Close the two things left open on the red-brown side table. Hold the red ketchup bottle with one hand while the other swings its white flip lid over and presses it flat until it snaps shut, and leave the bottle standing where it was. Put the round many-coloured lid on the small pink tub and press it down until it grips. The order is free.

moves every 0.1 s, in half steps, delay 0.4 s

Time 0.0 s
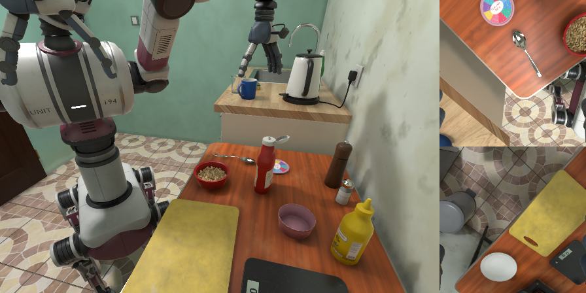C529 R433513352500600500585500553126t500425645i523574647m500574647r477574647e359473330 L536528446500600500415500447126t500576645i523426647m500426647r477426647e474476397

hold
L502504498500496502500
L506508497499490508500
L513516495500480514500
L517526492500468520500
L521534490499458528500
L525538489500452532500
L529542489500450534500e566524538
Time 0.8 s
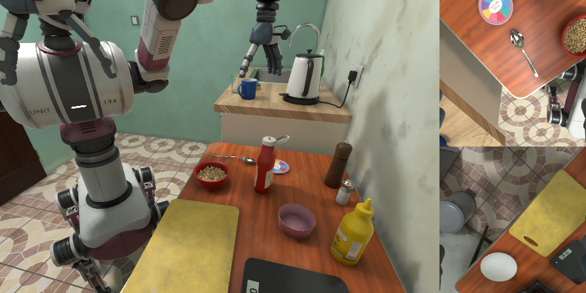C529 R433513352500600500585500553126t500425645i523574647m500574647r477574647e359473330 L536529445496600500418497443126t500576645i523426647m500426647r477426647e475477397

L527542489500450534500e556502557
L525540489498448534500e552494569
L527540489498448534500e552502571
L527542489498448534500e554508575
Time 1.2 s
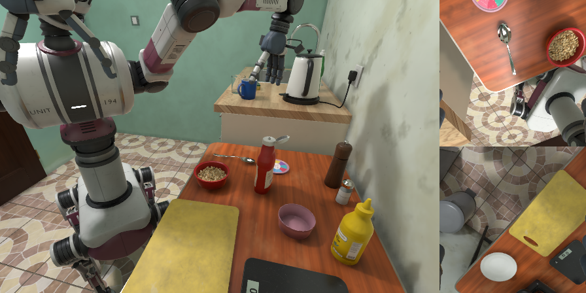C529 R433514352500600500585500553126t500425645i523574647m500574647r477574647e359473330 L541536443477597496441483421126t500576645i523426647m500426647r477426647e487483400

L527544489500448534500e554516575
L525542489500448532500e550520572
L525540491498448532500e546524574
L523542491498448534500e540530569
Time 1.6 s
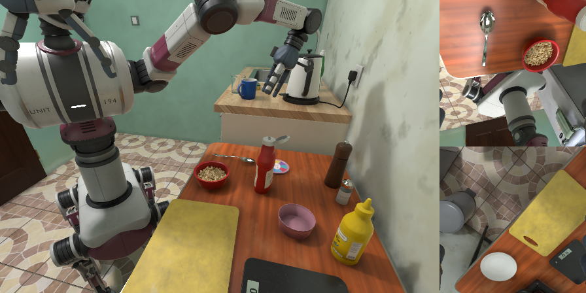C529 R433513352500600500585500553126t500425645i523574647m500574647r477574647e358473330 L546544440457588483479472406126t500576645i523426647m500426647r477426647e499484413

L525544489500448534500e538532571
L525542489500448534500e530530570
L523540491498446532500t500499500i500501500m500501500r500501500e527530564
L523542491500446534500t500498500e524536551
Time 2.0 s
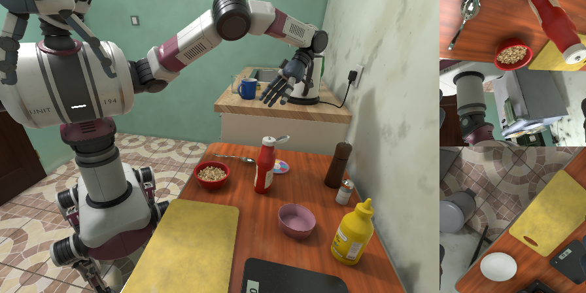C529 R433513352500600500585500553126t500425645i523574647m500574647r477574647e359473330 L551553438446576464522472407126t500576645i523426647m500426647r477426647e510489428

L523544489500448534500t500490504i500505502m500505502r500505502e520534551
L518544486500454530500t500496500i500504500m500504500r500504500e512524538
L509542479499460526500t500492503i500504502m500504502r500504502
L496542467500470518500t500483504i500509503m500509503r500509503
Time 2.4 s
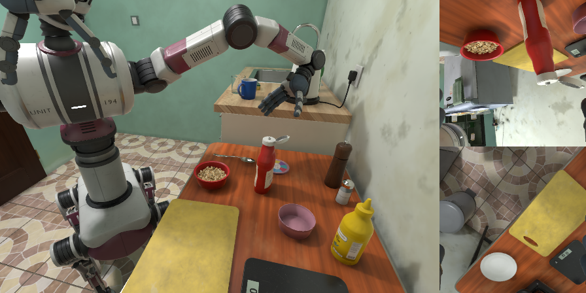C529 R433513352500600500585500553126t500425645i523574647m500574647r477574647e359473330 L556561435446562444560482422126t500575645i523427647m500427647r477427647e517496442

L483546458501482510500t500499500i500500499m500500499r500500499
L477542453t500491502i500505501m500505501r500505501
L477534459500498500500t500509496i500496497m500496497r500496497
L483522472t500499499i500499500m500499500r500499500
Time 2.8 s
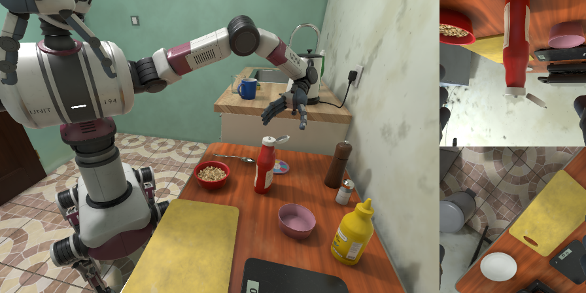C529 R433513352500600500585500553126t500425645i523574647m500574647r477574647e359473330 L559570431454551428583498445120t500568647i523431648m500431648r477431648e520502449

Lt500490501i500505501m500505501r500504501
Lt500506498i500498499m500498499r500498499
Lt500508497
hold
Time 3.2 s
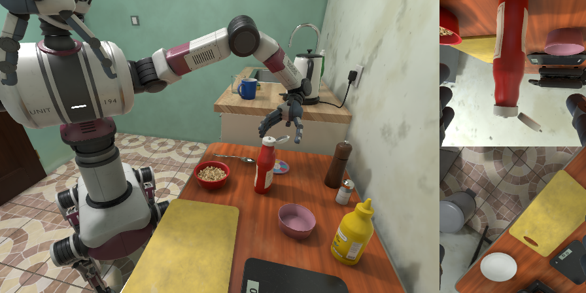C529 R433514352500600500585500553126t500425645i523574647m500574647r477574647e359473330 L555578422456550425586500450113t500564648i523434648m500434648r477434648e520502445

L498502498
L489510487
L479520475
L472528466
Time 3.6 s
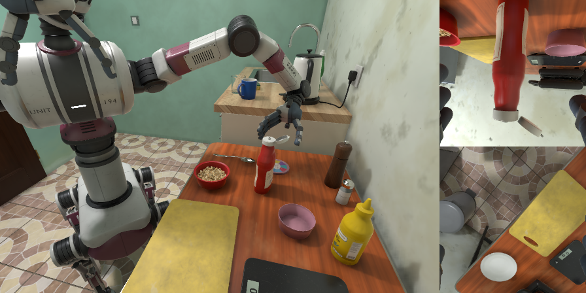C529 R433513352500600500585500553126t500425645i523574647m500574647r477574647e359473330 L554579421456550425586500450117t500566646i523433647m500433647r477432647e520502444

L470532464t500494500i500505500m500505500r500505500
L474530465t500487500i500512500m500512500r500512500
R502500500500502500500 L478524467
R508504499504508500500 L478522467t500491500i500511500m500511500r500511500e499506474
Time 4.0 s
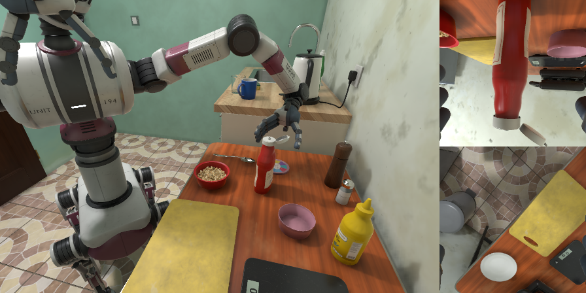C529 R433513352500600500585500553126t500425645i523574647m500574647r477574647e359473330 L551582418456550425586500450121t500570645i523431647m500431647r477431647e519501442

R519510496510516501500 L480522467t500495500i500511500m500511500r500511500
R535518492518528502500 L482522468t500496500i500511500m500511500r500511500
R547520491524538505500 L487516474t500495500i500511500m500511500r500511500
R555524492528546505500 L491508487t500493500i500511500m500511500r500511500
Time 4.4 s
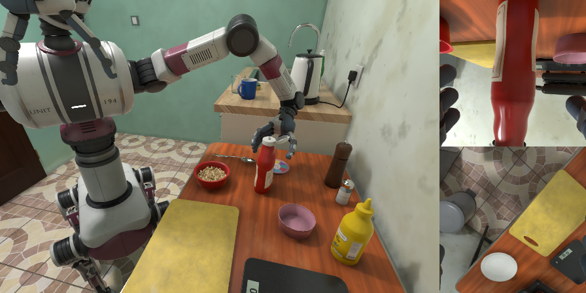C529 R433513352500600500586500552126t500425645i523574647m500574647r477574647e359473330 L546587411456550425586500450100t500559645i523442647m500442647r477442647e519501438

R562528489530550503500 Lt500492500i500512500m500512500r500512500
R564532487532554504500 Lt500491500i500512500m500512500r500512500
R564532489532554504500e538540482 Lt500490500i500512500m500512500r500512500
R563530491532554504500 Lt500490500i500512500m500512500r500512500
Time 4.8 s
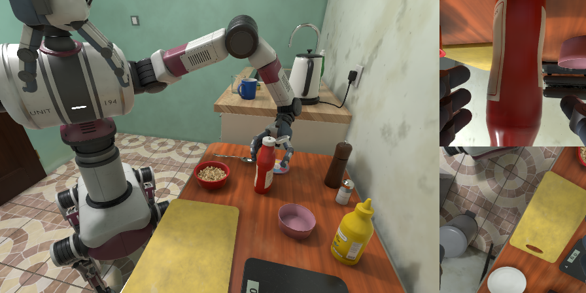C529 R441517351499599514595497531126t500425645i523574647m500574647r477574647e364476330 L542591405456550425586500449083t500554645i523454647m500454647r477454647e518502433

R563530491532554504500 Lt500490500i500512500m500512500r500512500
R564532489532554504500 L500502500t500489500i500513500m500513500r500513500
R564532489532554504500 Lt500488500i500513500m500513500r500513500
R562530489532554504500 Lt500488499i500513499m500513499r500513499
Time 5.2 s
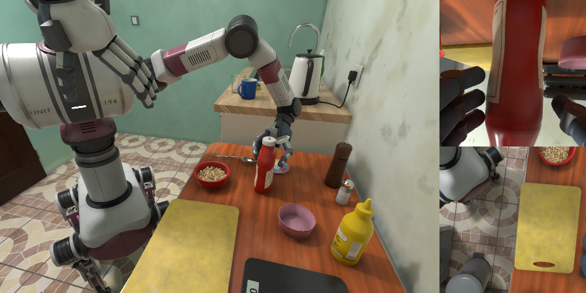C529 R454523349505593535600497493126t500425645i523574647m500574647r477574647e372483327 L542591405456550425586500449060t500545645i523468647m500468647r477468647e518502433

R561530491532554504500 Lt500494499i500507499m500507499r500507499
R561532491532554504500 Lt500501499i500508499m500508499r500507499
R563532491532554504500e510536483 L500496498t500495499i500504499m500504499r500503499
R563530493532554504500e506534485 L496482498t500489498i500506498m500506498r500505498
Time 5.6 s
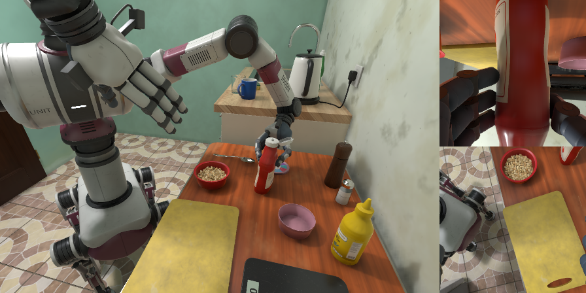C529 R468529348519584551589507456126t500425645i523574647m500574647r477574647e378491325 L542591405456550425586500449039t500536646i523480648m500480648r477481647e518502433

R561530493532554504500e503526488 L493470495t500483497i500507497m500507497r500507497
R559528493530554503500e503522490 L485462490500504500500t500483496i500508497m500508497
R559530495530554503500 L476462483500512500500t500485496r500507497
R561532495532554504500 L463472473500522500500t500486497r500507498
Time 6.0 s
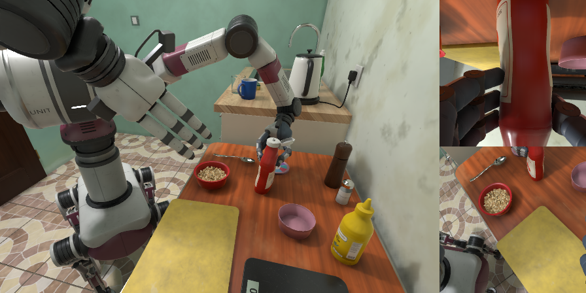C529 R481536346537572559566524429126t500425645i523574647m500574647r477574647e381498322 L542591405456550425586500449036t500537645i523484648m500484647r477485647e518502433

R561532495530552503500 L450484464498532500500t500487497i500507498m500507498
R556532501526544503500 L438492459498538502500r500507498
R552534506520536502500 L433494454500542502500t500488497i500508497m500508497
R550544516512524501500 L433496452500542500500t500488497r500507497e477502441
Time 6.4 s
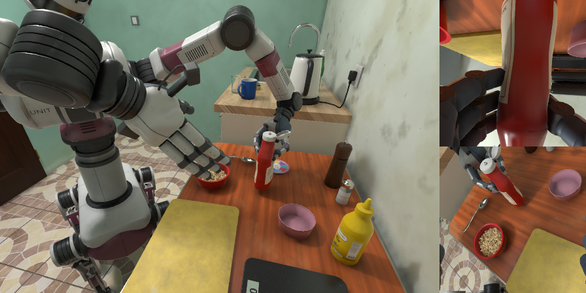C529 R495542344557561555534544417126t500425645i523574647m500574647r477574647e382503320 L538584402452551428584500445027t500530644i523486647m500486647r477487646e515496431

R548546522506512501500 L439494457500540500500
R542544523 L452494466500530500500
R532536520 L468496478498520500500i500507498m500507498
R517520512 L485496490
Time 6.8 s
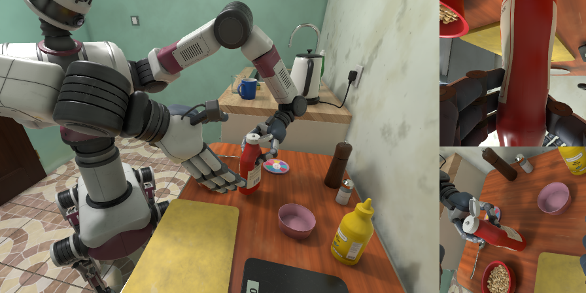C529 R507549344570554546508559419126t500425645i523574647m500574647r477574647e386506322 L525583393434550443566501424024t500529644i523487646m500487647r477488646e511495423

hold
L500496500500500500500t500488497r500507498
L500498500
Li500507498
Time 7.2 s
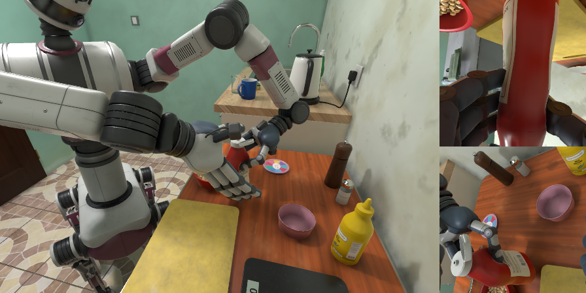C529 R515557349572553545506560420126t500425645i523574647m500574647r477574647e394512326 L516583387425550457550500413023t500528644i523488646m500488646r477489646e507494413

Lm500507498
Lt500488497
R504516498
R511538495 Li500507497m500507497r500507498
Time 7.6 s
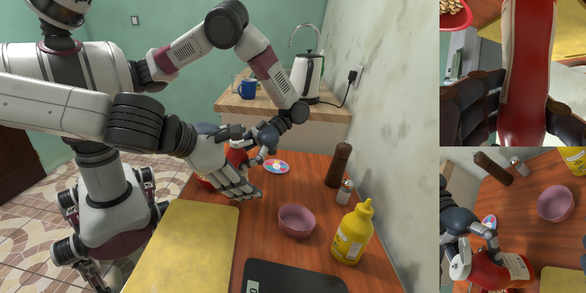C529 R515557349572553545506560420126t500425645i523574647m500574647r477574647e395513327 L516582387425550457549500413022t500528644i523488646m500488647r477489646e506494413

R519558494 Lm500508497
R525562495 Lt500488497i500508497
R527556507
R530542522
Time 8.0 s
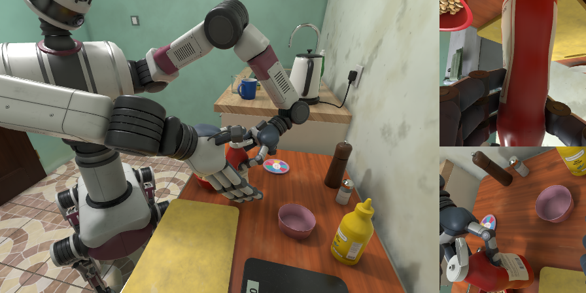C529 R516559348572553545506560420126t500425645i523574647m500574647r477574647e395513327 L516582387425550457550500413021t500527644i523489647m500488647r477490646e506494413

R520524533
R506506537 Lr500507497
R493486529
R489472523
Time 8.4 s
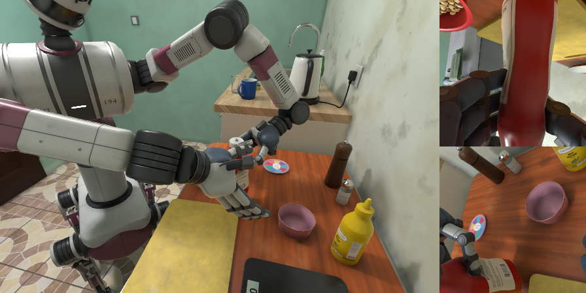C529 R521571349572553545506560420126t500425645i523574647m500574647r477574647e401523330 L516582387425550457550500413020t500527644i523490646m500489647r477490647e506494413

R489466521
R487466523
R485472524e485472492
R483478528
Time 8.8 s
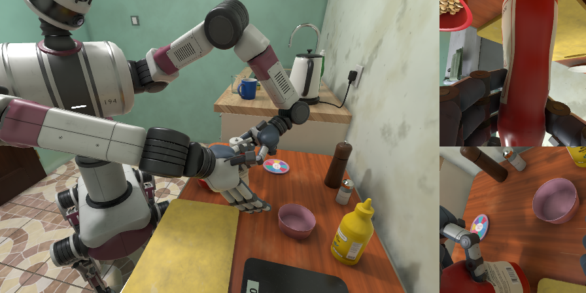C529 R522571355572553545506560420126t500425645i523574647m500574647r477574647e403523332 L516582387425550457550500413020t500527645i523490646m500489647r477491646e506494413

R482488532
R480494534
R480502532
R483508528
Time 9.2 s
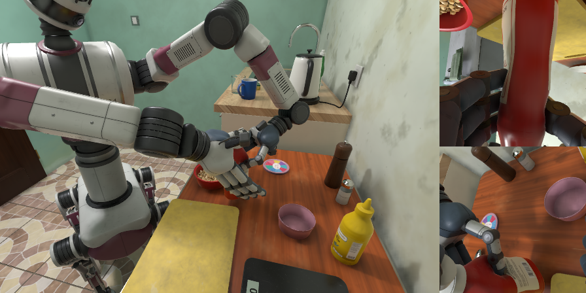C529 R519565360572553545505560420126t500425645i523574647m500574647r477574647e400516331 L516582387425550457550500413020t500527645i523490646m500490647r477491646e506494413

R487514525
R490516519500500500500
R493516511
R495514507 Lt500488497
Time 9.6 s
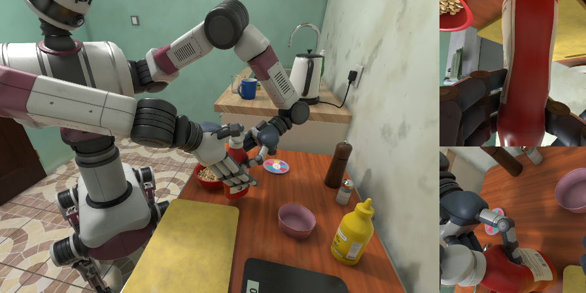C529 R515565367572553545506560420126t500425645i523574647m500574647r477574647e398511330 L516583387425550457550500413020t500527645i523490646m500490647r477491646e506494413

R495512505
R498510504
R498506502 Lt500488496m500507497
hold
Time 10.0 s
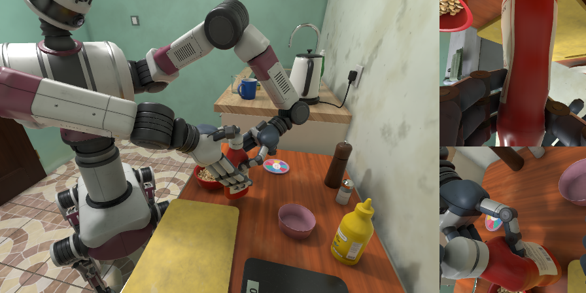C529 R514568370572553545505560420126t500425645i523574647m500574647r477574647e397511330 L516583387425550457550500413019t500526645i523490646m500490647r477491646e506494413

hold
hold
hold
hold
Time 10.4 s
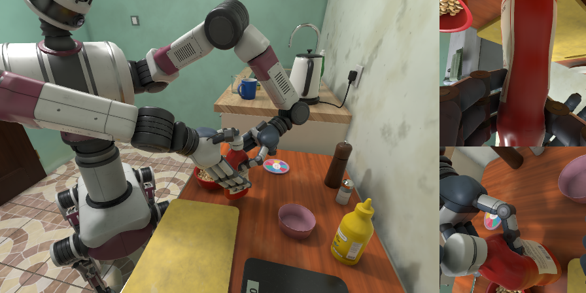C529 R513569370572553545505560420126t500424645i523574647m500574647r477574647e398512330 L516583387425550457550500413019t500526645i523490646m500490647r477491646e506494413

hold
R494484497 Li500508498
R489466495t500501501 L502496502
R474452485 L515494512500492502500
R455448475t500501500 L529496524502482502500m500508497
R435446466496492500500 L550496536502470502500
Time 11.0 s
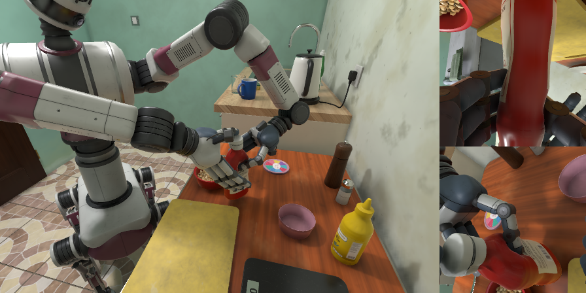C529 R513569370572553545505560420126t500424645i523574647m500574647r477574647e398512330 L516583387425550457550500413019t500526644i523490646m500490647r477491646e506494413

R424450465492484499500 L565496546502464502500t500488496i500507497
R425464471486476498500t500499500e434486460 L572496553502460504500r500508497
R430480480482470498500t500499500e446500465 L572498553504458504500
R435492484480466498500e457504473 L565500546504460504500
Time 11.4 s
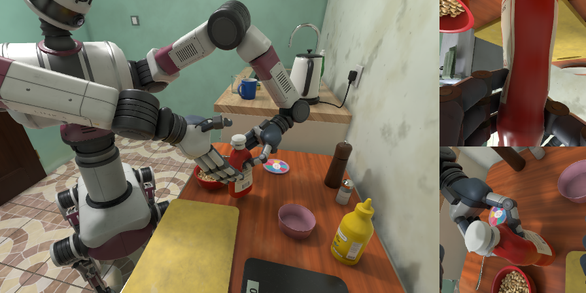C529 R506560367572553545506559420126t500425645i523574647m500574647r477574647e392505327 L520583390428550452557502418018t500526644i523491647m500490646r477490647e508495415

R439494487480466496500 L558500541502466502500
R441498489480466498500 L539510529502476502500
R443496489482466498500 L522518515500486502500
R443494489480466498500 L507524505
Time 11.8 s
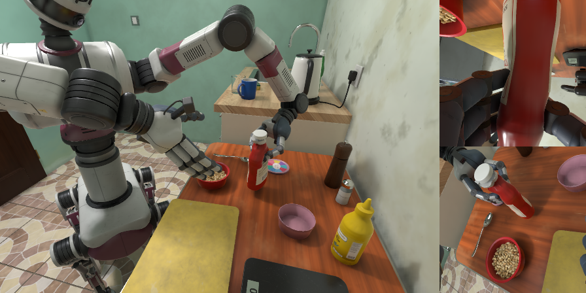C529 R491553361565557551521551416126t500424645i523574647m500574647r477574647e378500320 L535583400443550434578505437018t500526644i523491646m500490646r477490647e513496426

R441496491480466498500 L502522504e509522495
R441496491480466498500 L500512502e503512492
R441496489482466498500 L500502500e500504496
R443494491480466498500 Le500500500
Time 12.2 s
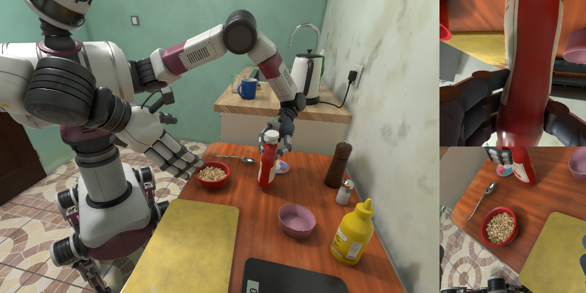C529 R479553359553563557542538418126t500424645i523574647m500574647r477574647e371500316 L542586404453550427586507449018t500526644i523492646m500490646r477490647e517499432

R443494491480466498500
R443496491480466498500
R445498491482468498500
R455498493486474498500
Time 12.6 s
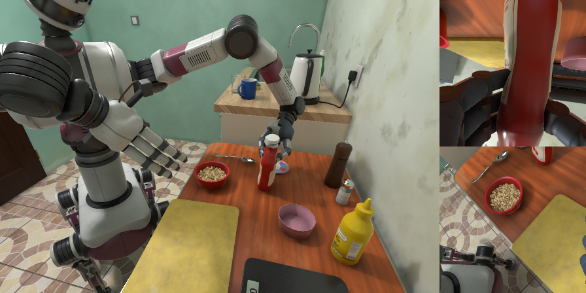C529 R467552357541570558562526426126t500424645i523574647m500574647r477574647e365500313 L543589405453550427586507449018t500526644i523492646m500490646r477491647e518502431

R468496494490482499500 L500496502
R482498498
hold
hold
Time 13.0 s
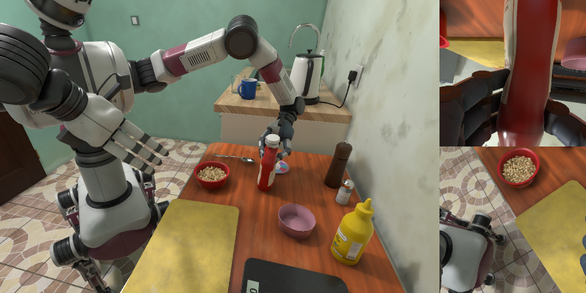C529 R455552355529577556578515439126t500424645i523574647m500574647r477574647e360497313 L543589404453550427586507449018t500526644i523492646m500491646r477491647e518502431

hold
R500498500498500500500
hold
hold
hold
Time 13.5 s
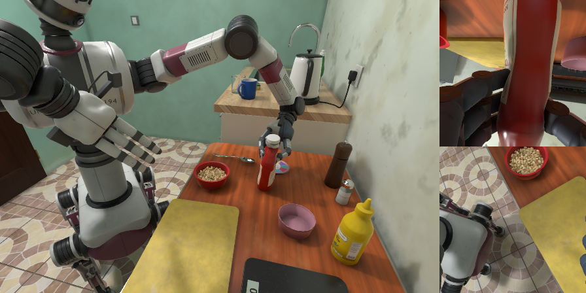C529 R452551354526579556581513443126t500424645i523574647m500574647r477574647e358496313 L543589405453550427586507449018t500526644i523492646m500491646r477491647e518502431

hold
hold
hold
hold
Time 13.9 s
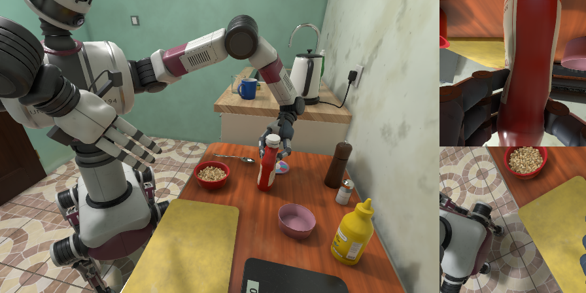C529 R452551354526579555581512443126t500424645i523574647m500574647r477574647e358496313 L543589405453550427586507449018t500526644i523492646m500491646r477491647e518502431

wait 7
L498504500500500500500t500488497m500506498r500506498
L498510500t500501502i500491503m500491503r500491503
Lt500526504i500469505m500469505r500462504
L502498504t500542501i500450502m500451502r500444500
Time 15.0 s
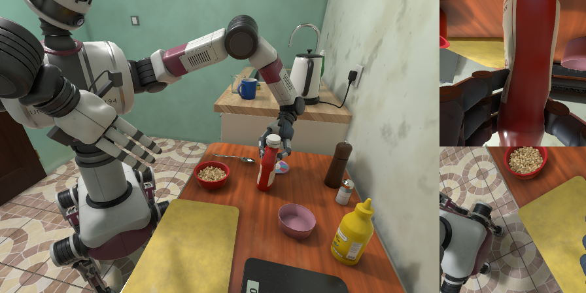C529 R452551354526579555581512443126t500424645i523574647m500574647r477574647e358496313 L543589405453550427586507449018t500526644i523491646m500491646r477491647e518502431

L510488515i500454499m500456499
L521478531t500526497i500468496m500469496r500470495
L529466546t500515496i500481495m500481495r500486496
L534458554500500498500i500490497r500494498
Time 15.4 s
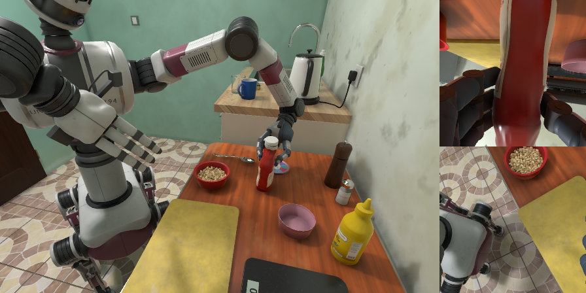C529 R452551354526579555581512443126t500424645i523574647m500574647r477574647e358496313 L542590404453549427586507449044t500536648i523475651m500474651r477472651e518503431

L537460559504500496500m500494498
L537468559509500495500
Re502508496 L530488550520500488500t500501500
L525510541531500479500
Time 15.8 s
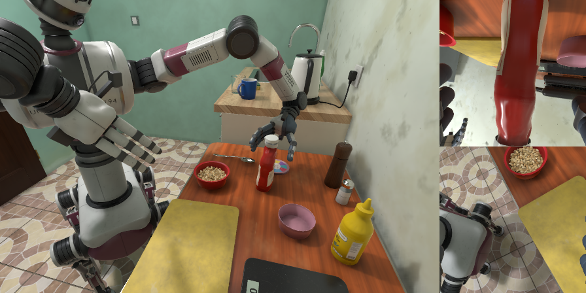C529 R452551354526579555581512443126t500424645i523574647m500574647r477574647e358496313 L547585411453550427586507449116t500568646i523435648m500435648r477433647e519502435

L520528535541500473500
L518540532548500469500
L518544532550500468500
R500500500 L520546533552500468500
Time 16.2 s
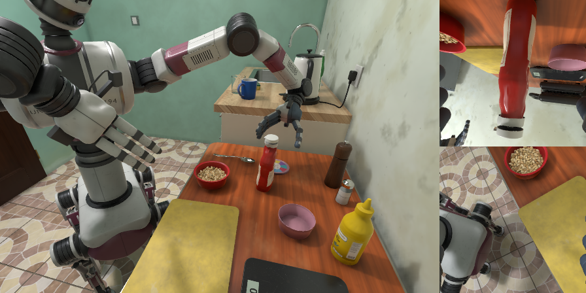C529 R452551355526579555581512443126t500424645i523574647m500574647r477574647e358497313 L554581423457560433586507450122t500571645i523431647m500431646r477432647e519501439

L518546532552500468500
L517546530550500468500e466514411
L515540528544500471500e469522420
L513534524537500476500e472528430
